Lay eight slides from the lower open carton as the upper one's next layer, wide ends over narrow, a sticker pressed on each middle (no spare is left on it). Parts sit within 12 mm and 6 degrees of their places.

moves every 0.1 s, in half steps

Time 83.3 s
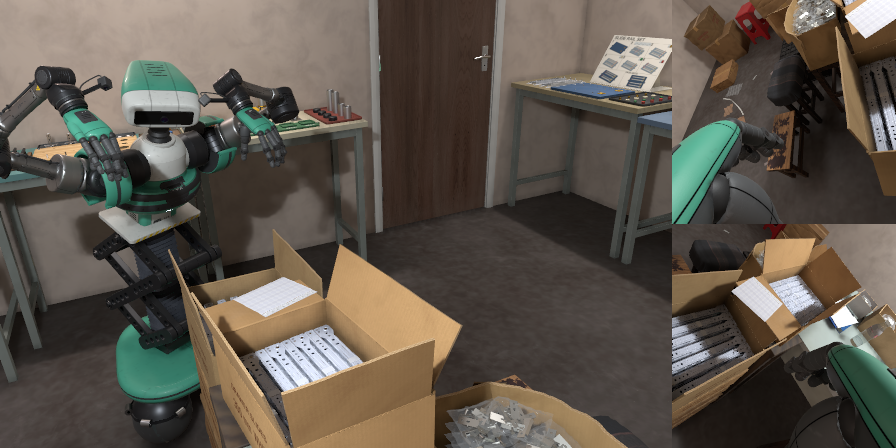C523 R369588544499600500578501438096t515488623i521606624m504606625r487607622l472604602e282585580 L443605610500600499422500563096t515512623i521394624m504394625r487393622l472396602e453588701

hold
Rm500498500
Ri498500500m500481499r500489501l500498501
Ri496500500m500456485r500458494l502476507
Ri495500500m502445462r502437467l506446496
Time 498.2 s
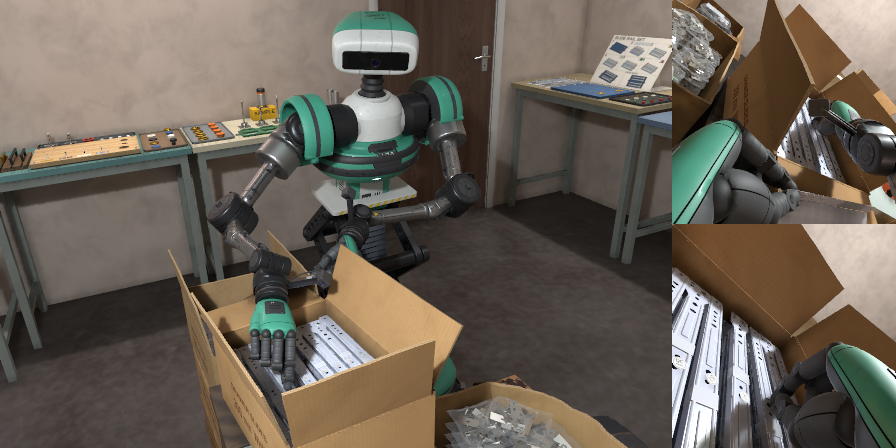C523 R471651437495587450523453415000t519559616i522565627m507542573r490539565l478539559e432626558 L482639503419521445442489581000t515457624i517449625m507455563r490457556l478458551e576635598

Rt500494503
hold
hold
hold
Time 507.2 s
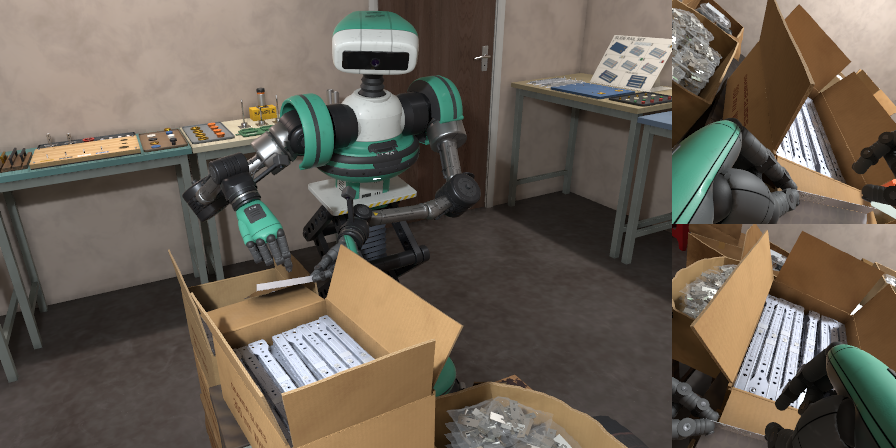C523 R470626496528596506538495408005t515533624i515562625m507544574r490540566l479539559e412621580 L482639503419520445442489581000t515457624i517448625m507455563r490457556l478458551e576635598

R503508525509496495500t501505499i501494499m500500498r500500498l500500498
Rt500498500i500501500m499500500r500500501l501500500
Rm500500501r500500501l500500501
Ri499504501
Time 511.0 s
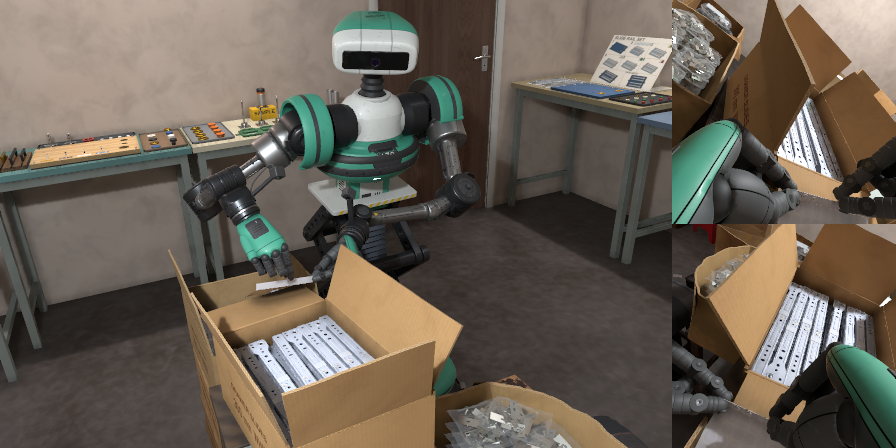C523 R469633496526596515546501411000t515539624i518550625m506545564r490542557l479541552e412621580 L483639503419521445442489581000t515457624i517448625m507455563r490457556l478458551e576635598

hold
hold
hold
hold
R500498463498500510500
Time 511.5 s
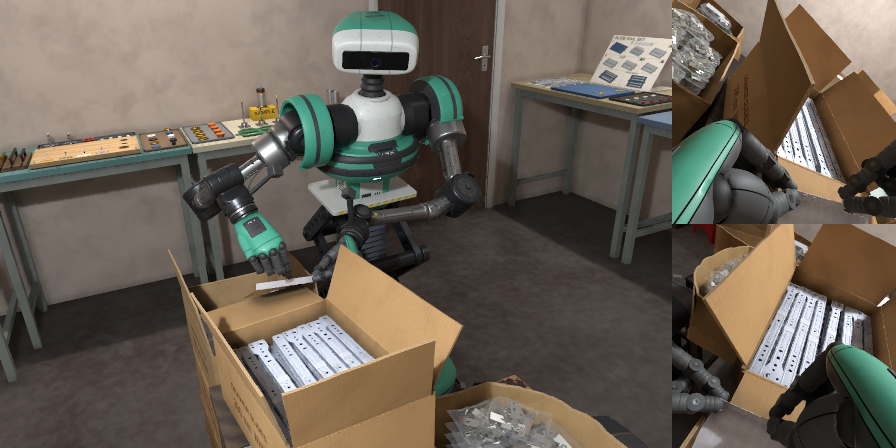C523 R469632496526596515546501411000t515539624i518550625m506545564r490542557l479541552e412621579 L482639503419521445442489581000t515457624i517448625m507455563r490457556l478458551e575635598

R496496429496502520500e489418448 Lt504474487i505525487
R493496431494502519500e488410454
R496498451496502516500e496430468
R500496463496502511500t502506498
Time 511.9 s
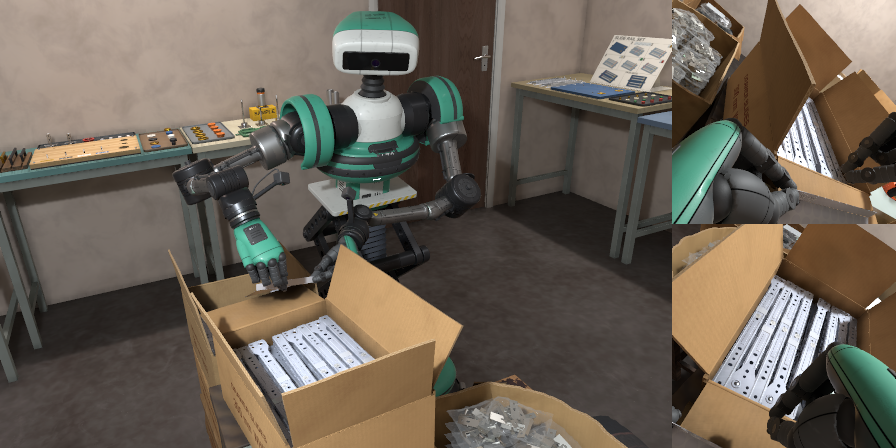C523 R468632484513598513546506411000t515539624i518550625m506545564r490542557l479541552e410605570 L482639503419521445442489581000t515456624i516448626m507455563r490457556l478458551e576635598

R497496464496502511500e503442477
R493498465496502509500e509468478
R493498463498502510500e523512470
R497500458497502512500e540548460
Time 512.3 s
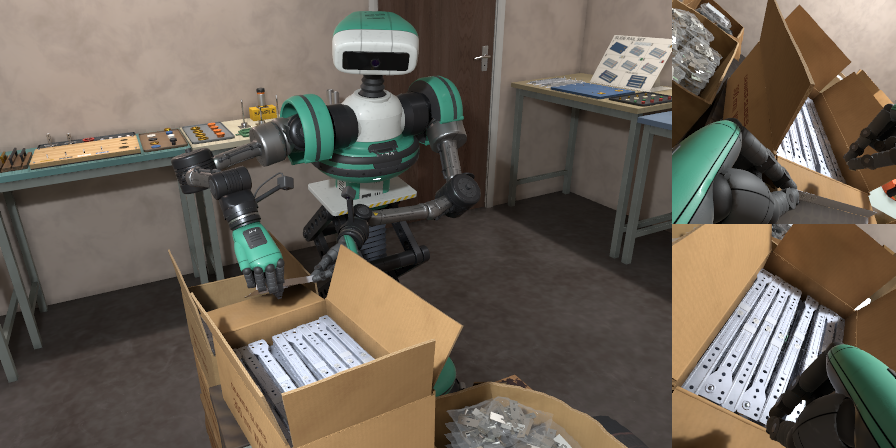C523 R466632476506599511544507410000t516539624i518550625m506545564r490542557l479541552e412599565 L482639503419520445442489581000t515456624i516448626m507455563r490457556l478458551e576635598

R496502434496502520500e573572437
R498506409495504528500e601560420
R504514394495506533500e612526414
R506518388495506535500
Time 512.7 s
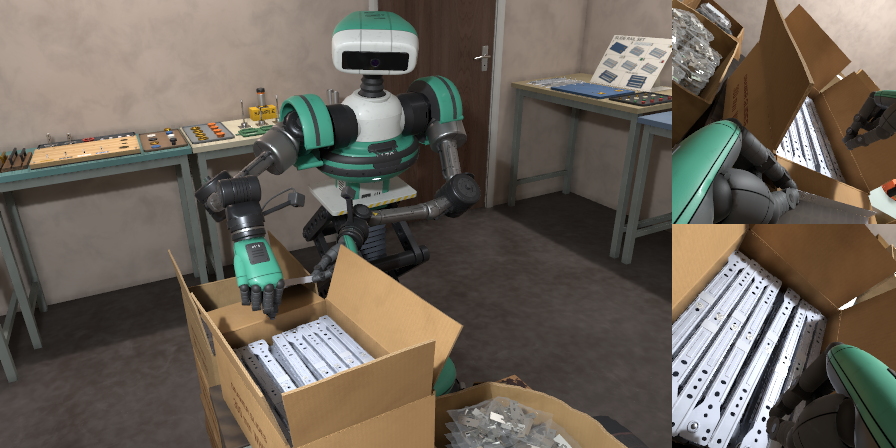C523 R464633458489599509540513409000t516539624i518550625m506545564r490542557l479541552e431609549 L482639503419521445442489581000t515456624i516448626m507455563r490457556l478458551e575635598

R506526399495504533500
R508526415495504528500
R505520446495504517500
R501508477
